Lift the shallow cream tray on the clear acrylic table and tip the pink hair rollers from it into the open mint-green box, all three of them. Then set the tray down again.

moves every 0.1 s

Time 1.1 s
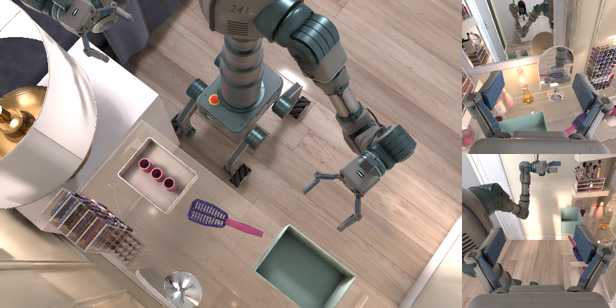C577 R439754376587507452451510413096e404824433 L552756280425507434435515575096e596828341

R500499502 L500498502
L496499502500501499500
L490501503500503497500
L480506506501507495500
L469512508501510492496
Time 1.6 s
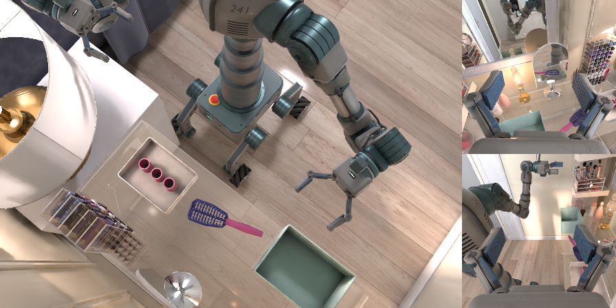C577 R439754376587507452451510413096e404824433 L546758281421512439442517579094e597827341

L463516510501513490500
L460519513502514489491
L460521515502514488500
L461524517502515488486
L462526519502515489500
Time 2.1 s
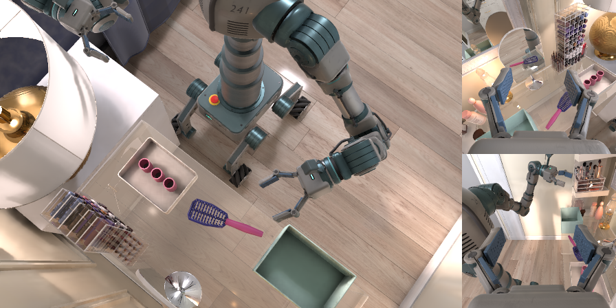C577 R439754376587507452451510413096e404824433 L524771287413532462468524592072e599823338

L462528520502515489483
L463530521502514489500
L464532522502514489483
L466533523501514489500
L467533523501514489487
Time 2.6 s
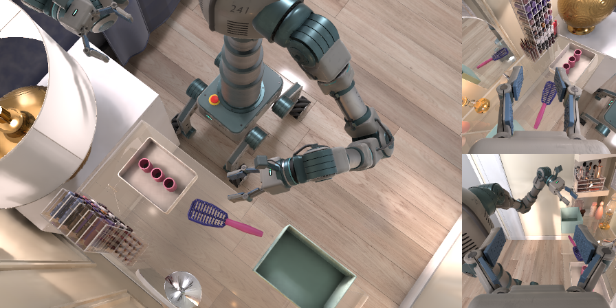C577 R439754376587507452451510413096e404824433 L506787297415549483495524597047e600819334

L468534524502514489500
L469535524502514490493
L470536524502513490500
L472536524501512490500
L472536524501513490500e474507487
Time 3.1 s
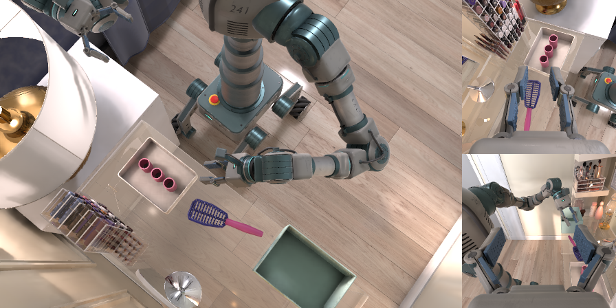C577 R439754376587507452451510413096e404824433 L488810310426567507526518595033e595815326

L472537524501513490500e468513489
L473537524501512490500
L474538524502512491500
L474538524502512491500
L475538523501512491500
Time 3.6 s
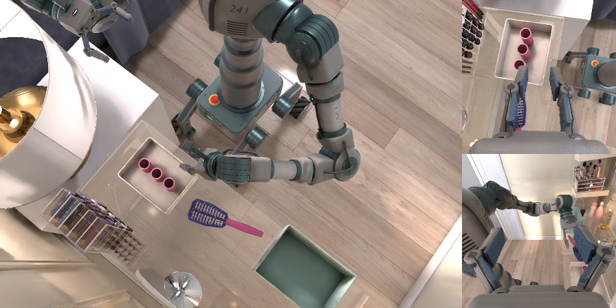C577 R439754376587507452451510413096e404824433 L474832322443578525549508587033e577822322

L477535521501511491500
L480531519501509492500
L485524515500507494500
L491515510500504497500
L496506506500502499500
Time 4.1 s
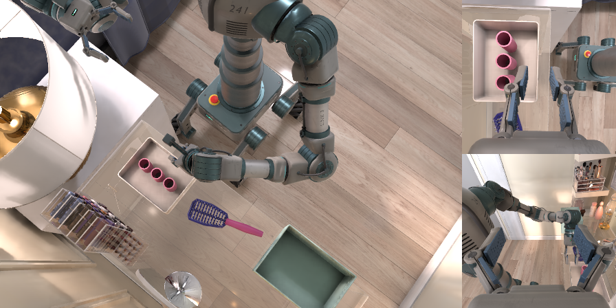C577 R438754376587507452452510413096e404824433 L465846329456583534561500579033e563827323

L499501502
hold
L501498500500500500500
L501498501
L498504502e496505504
L495512504
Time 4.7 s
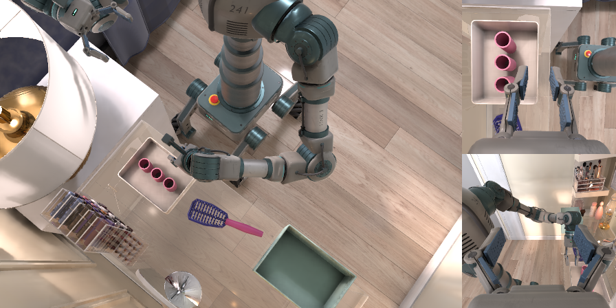C577 R439754376587507452451510413096e404824433 L464848330457584534561500579033e562828323

L492522506500499500500
L491532507
L491538507
L491539506
L493536506
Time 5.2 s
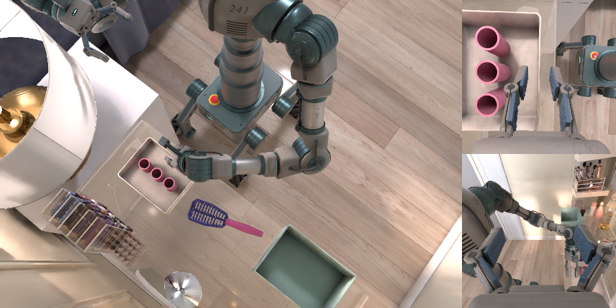C577 R439754376587507452451510413096e404824433 L460866332457584534561499579033e560833329

L495530505
L497523504
L498514502
L500506501e498504506
Le498503504
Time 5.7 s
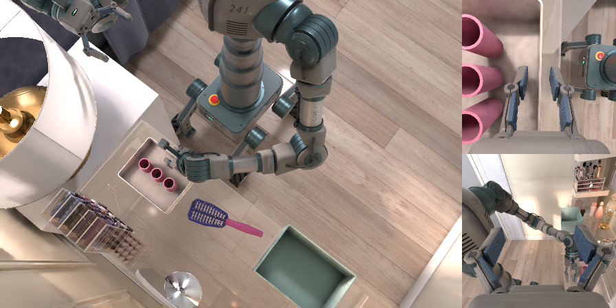C577 R438754376587507452451510413096e404824433 L458877334457584534561500579033e559836333

L501499501
L500498501500499500468
hold
hold
L501499500
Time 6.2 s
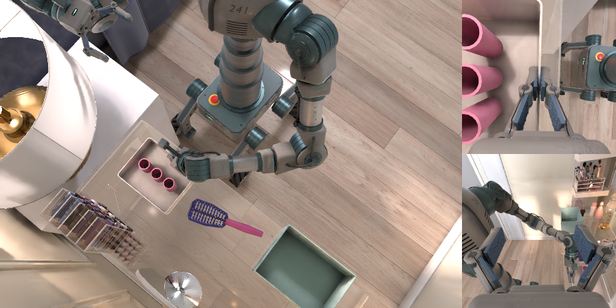C577 R438754376587507452451510413096e404824433 L458877334456584533560500580002e559837333

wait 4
L501498501
hold
hold
L501497500
L501493500
L501488500
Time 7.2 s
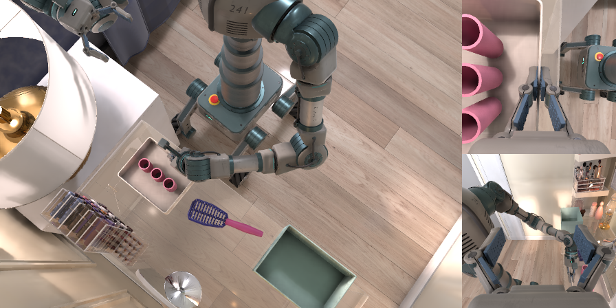C577 R438754376587507452452510413096e404824433 L458876334456584533560499580002e559837333

L502480500
L504471499500498501500
L508462495500495500500
L512456491500492500500
L518456487500489500500
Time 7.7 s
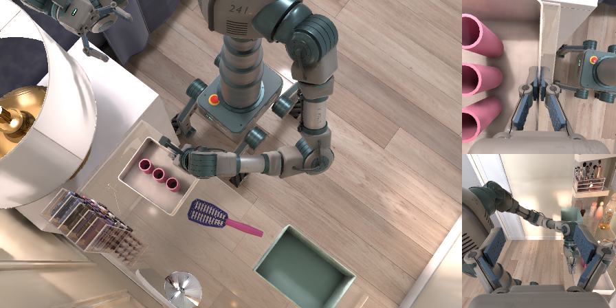C577 R438754376587507452452510413096e404824433 L462858331453584529552500585002e562833329

L522461484500485500500
L523468481500483500500e522492497
L523475479500483500500e522493499
L523480478500483500500e522493500
L523484478500482500500e523492501
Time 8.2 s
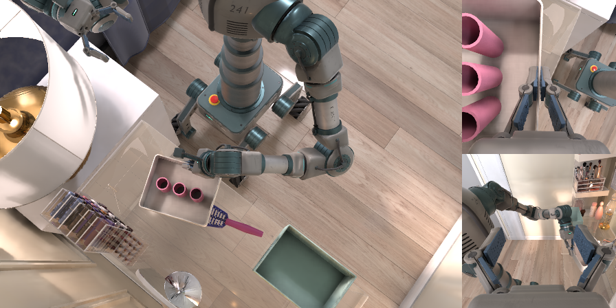C577 R438754376587507452452510413096e404824433 L474843320447584513522500597002e574827327

L523487477500482500500e522492501
L522489476499483500500
L522492476499483500500
L522493475500483500500
L522493475501483501500
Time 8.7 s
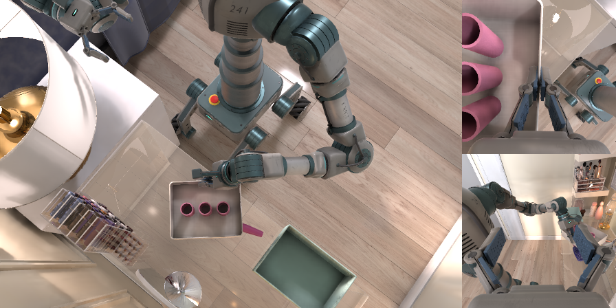C577 R439754376587507452451510413096e404824433 L486839306445583495490499599002e587823328

L522491474501482501500
L522490474502483502500
L521488474503484503500
L521488474504483504500e511498507
L522489474504483505500e509500508
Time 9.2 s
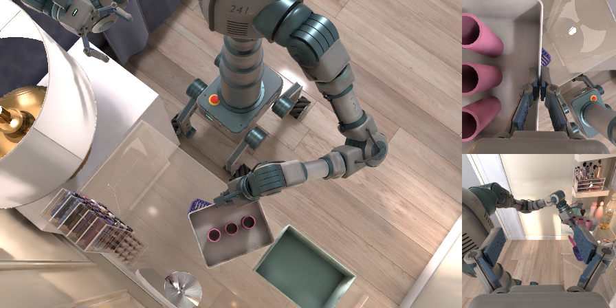C577 R439754376587507452451510413096e404824433 L498833291444581483459491591003e596819331

L520493475502485504500
L517495478501487502500
L512496485500491501500
L508498491500494500500
L504498497
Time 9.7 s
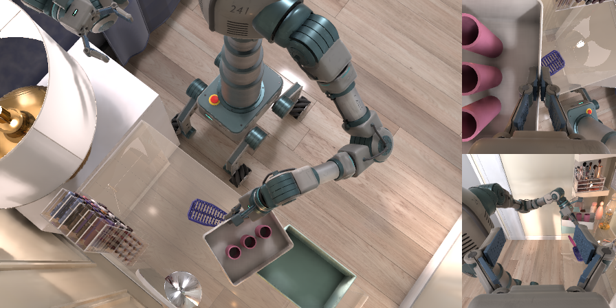C577 R439754376587507452451510413096e404824432 L505832282444579474444487582003e599819334

L501498500
hold
L500498502499500500500
hold
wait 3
L499498502
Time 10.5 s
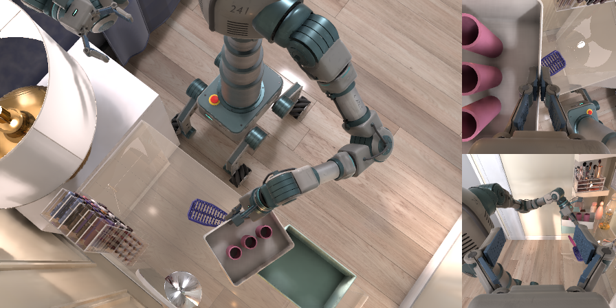C577 R439754376587507452451510413096e404824433 L505832282445579474444488582003e599819334

L499497503
hold
hold
L500498501
hold
L502495500500500501500
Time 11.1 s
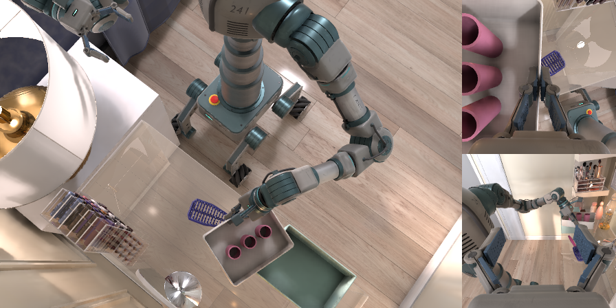C577 R439754376587507452451510413096e404824433 L505832282444579474444487582003e599819334

L506489499502500505500
L511482496505500509500
L515476494507500513500
L518473492508500516500
L519474492508500517500
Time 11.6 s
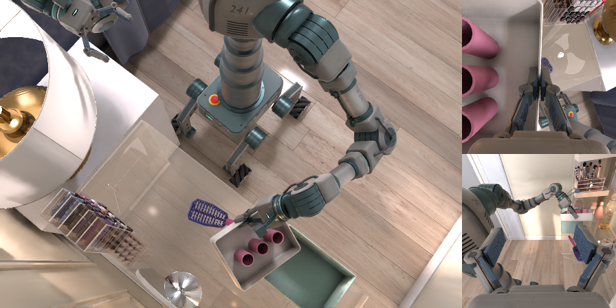C577 R439754376587507452452510413096e404824432 L512821279428567483449465579003e602820338

L518475492508500516500e496511509
L518476491508500516500
L518477491508500516500
L518479492508500516500
L518480492508500516500
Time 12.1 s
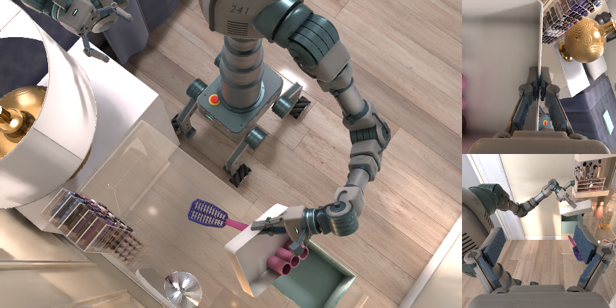C577 R439754376587507452451510413096e404824433 L522811274412546491463442572003e600825342

L518482492508500516500
L518484492508500516500
L518486491508500516500
L518487491508500516500
L519489492508500516500
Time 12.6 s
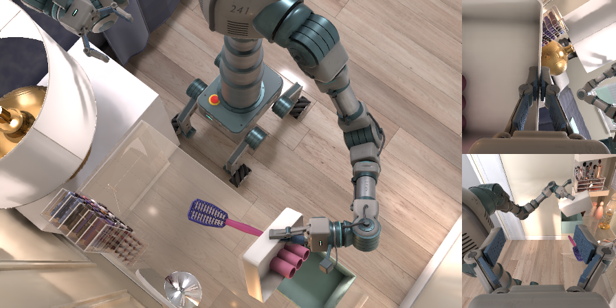C577 R439754376587507452451510413096e404824433 L533802268401515497486421560002e596829342

L519491492508500516500
L520492491508499517500
L520494490509500517500e486507496
L521495490509500516500e486505495
L521497490508500516500
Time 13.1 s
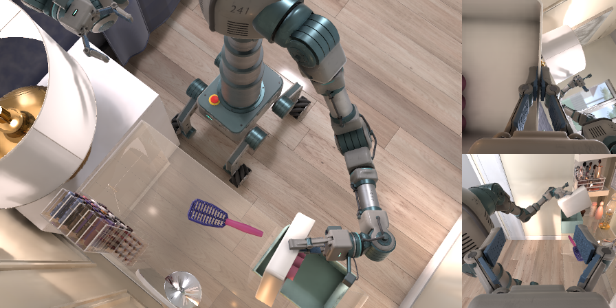C577 R439754376587507452451510413096e404824433 L544800262401487496510413547002e590832341

L522498490508500516500
L522499490508500517500
L522500490508500517500
L522502489509500516500
L522503489509500516500
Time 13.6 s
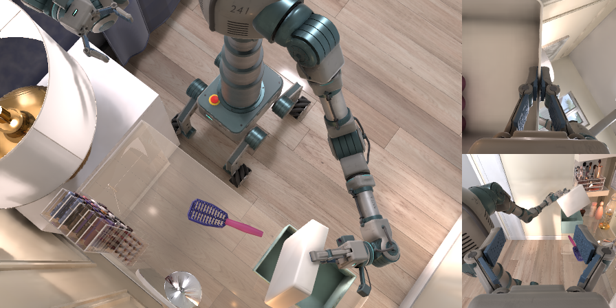C577 R439754376587507452451510413096e404824433 L556801256410458492538414533002e585832338

L521504490508500517500
L521505491508500517500
L521506491509500516500
L520507490509500516500
L518508491508499516500
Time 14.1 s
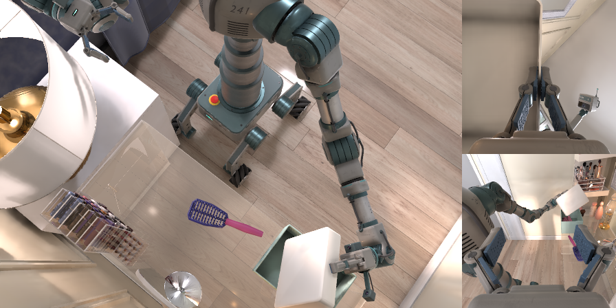C577 R439754376587507452451510413096e404824433 L568806250427434483563425520002e581832335

L516508493507499514500
L512507495505500511500
L507504498504500507500
L504501500502500504500
L501499501501500502500
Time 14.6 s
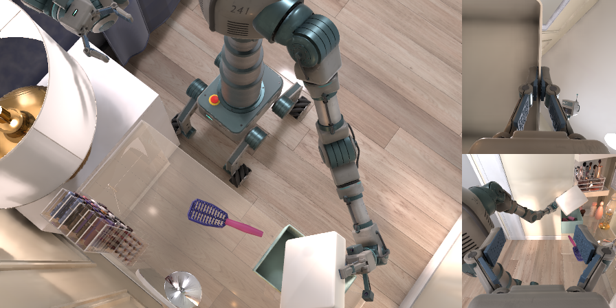C577 R439754376587507452451510413096e404824433 L574810247440424476576436514002e578831333

hold
hold
hold
L500498502
hold
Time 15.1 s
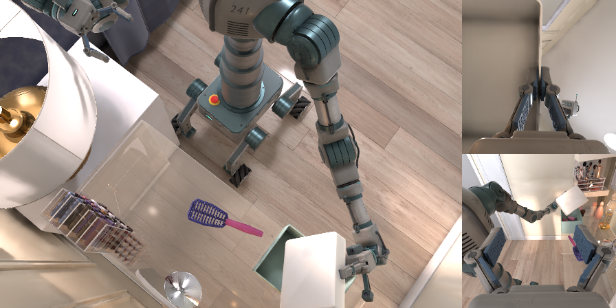C577 R439754376587507452451510413096e404824433 L574810247440424476576436514002e578831333

hold
L496494504499500498500
L490491507497500495500
L482487512495501491500
L474483516493502488500e499507508
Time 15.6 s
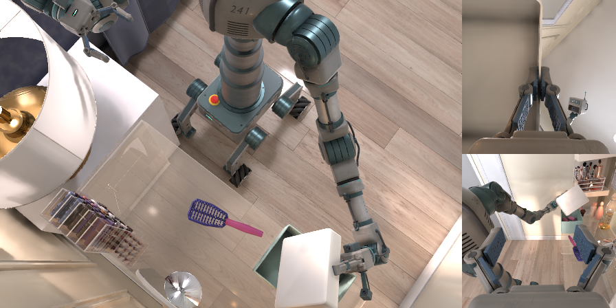C577 R439754376587507452452510413096e404824433 L568807250432429480569429517002e579833335

L469482518491502485500e499506507
L465483519490503485500
L463485519491505485500
L461488520491506485500
L461490521490506485500
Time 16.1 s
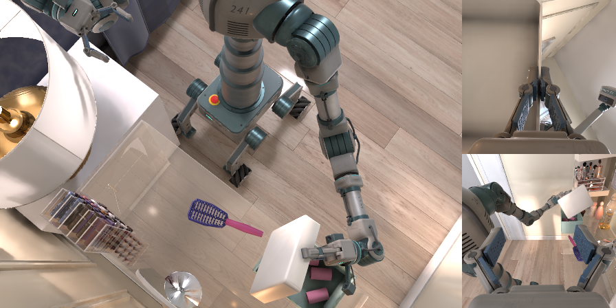C577 R439754376587507452452510413096e404824433 L548800259414449497548416525002e579836339

L460492522490506485500
L459493523489507486500
L459495524489508487500e497498495
L460496524489508487500e496498494
L461497525489509487500e497497493
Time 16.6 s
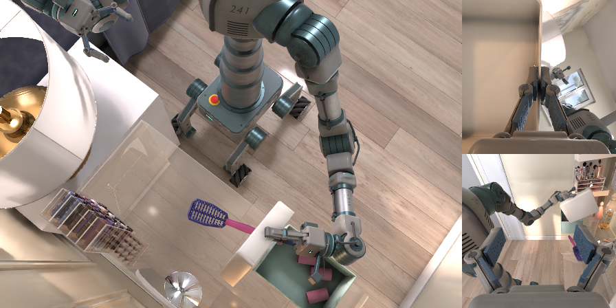C577 R439754376587507452452510413096e404824433 L526798271405475517530412537002e579836339

L461498526489509488500
L462499527489509488500
L464501527488510489500
L465502528487510490500
L466503528487510490500
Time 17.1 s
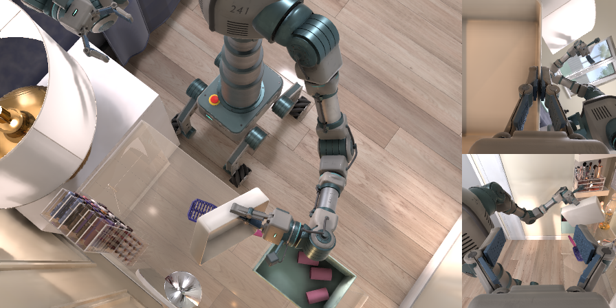C577 R439754376587507452452510413096e404824433 L508799283406498535520415549002e578833335

L468505529488510490500e490495490
L470507529487510491500e488496490
L471508529486510492500
L472510528486510492500
L474512528486510493500
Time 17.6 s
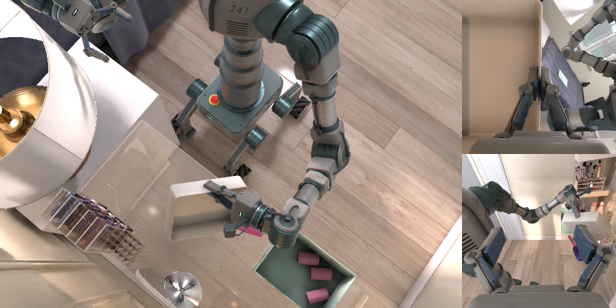C577 R439754376587507452452510413096e404824433 L489805299417526550517428567002e573831330

L476514528486510493500
L478516527486511493500
L480518526485510494500e485500495
L481520525485510495500
L482522525485510496500
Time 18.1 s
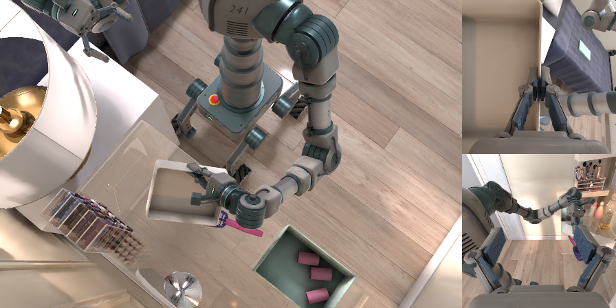C577 R439754376587507452452510413096e404824433 L479815312431547555523443579002e567831328

L483523523485510496500
L485524522484509497500
L486526521484509497500
L488528519484509498500
L488530517483508498500
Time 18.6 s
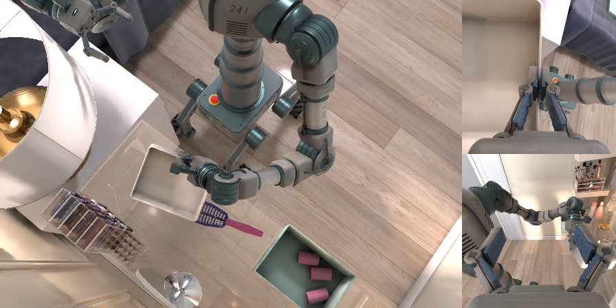C577 R439754376587507452452510413096e404824432 L470832324445568548537468587002e563832328

L489532515483508499500
L490533513483508499500e494507507
L490536512483508500500e495508509
L489538511484508501500e496507509
L487541511487509501500e494508510
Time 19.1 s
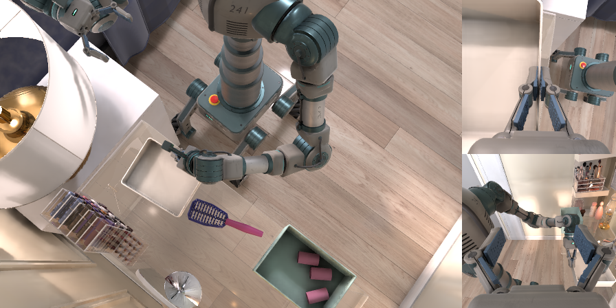C577 R439754376587507452451510413096e404824432 L463853330453581534551494586002e561836332

L486544512490510501500
L487543511494508501500
L490539508498505500500
L495530505500502500500
L498521503
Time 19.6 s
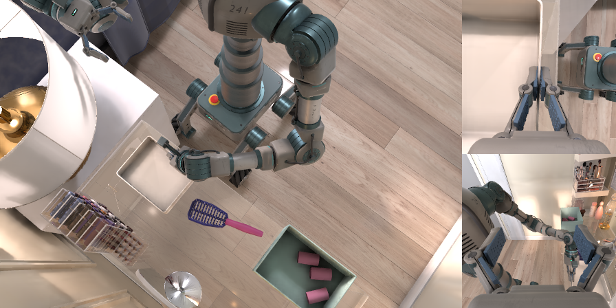C577 R438754376587507452451510413096e404824433 L458874334456583534560500580002e557839337

L500512501
L501505500
hold
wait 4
L501499499
hold
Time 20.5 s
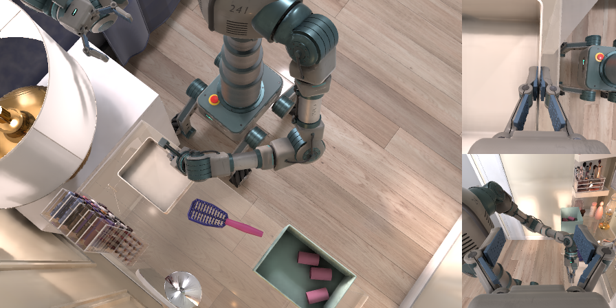C577 R438754376587507452451510413096e404824433 L458877334456584533560500580002e558840338

L501498500
hold
hold
L501499501500501500514
hold
hold
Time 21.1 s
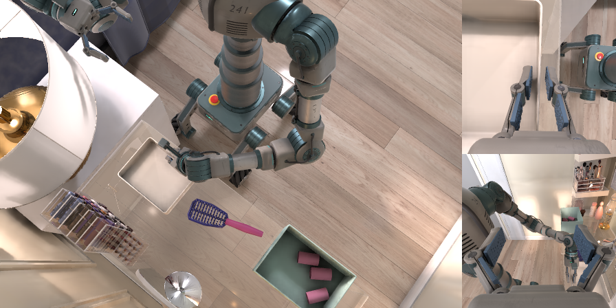C577 R438754376587507452452510413096e404824433 L458877334456583534561500579020e558840338

hold
L501498500500500500540
L502493499500500500540
L504486498499500500540e500499499
L507476496499500500540
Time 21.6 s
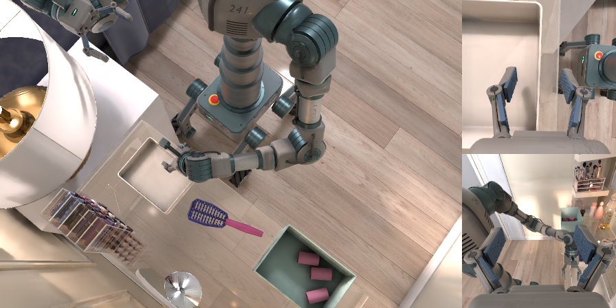C577 R438754376587507452452510413096e404824433 L459873333456584533561500579074e558840337

L511467493500500500532
L515459489
L519455486
L521456485
L521460485e509487486
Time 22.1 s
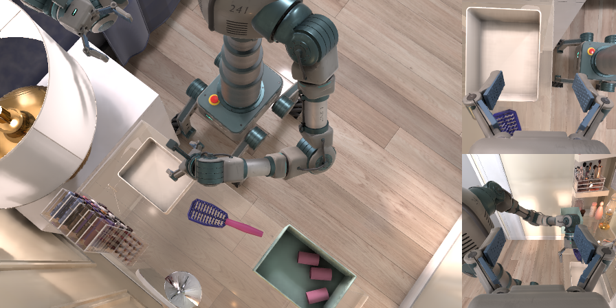C577 R438754376587507452452510413096e404824433 L468851326456584533560501580096e563833329

L517470489
L511481493
L506491497
L502496499
hold
hold
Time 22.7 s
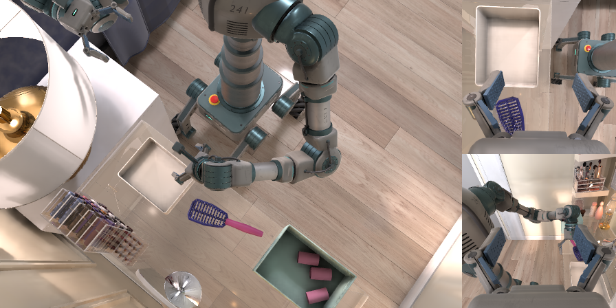C577 R439754376587507452452510413096e404824433 L472844323456584533561500580096e566830326

hold
hold
hold
L500499502
hold
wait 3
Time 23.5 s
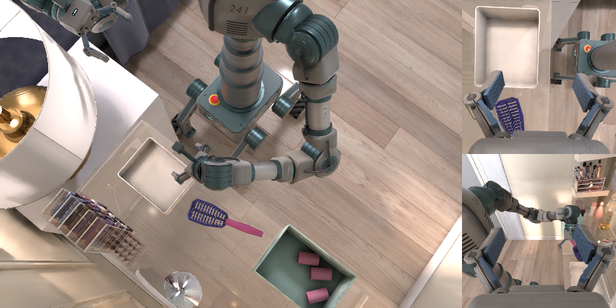C577 R439754376587507452451510413096e404824433 L472844324456584533561500579096e566830326

hold
hold
hold
hold
hold
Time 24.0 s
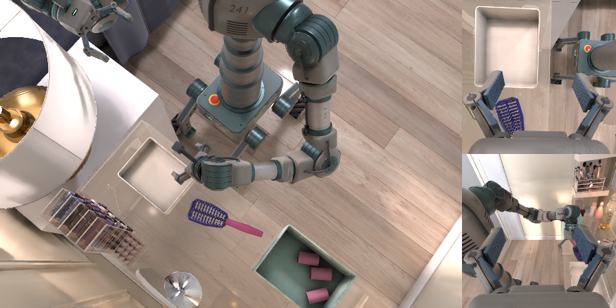C577 R439754376587507452451510413096e404824433 L472844324456584533561500579096e566830326

done
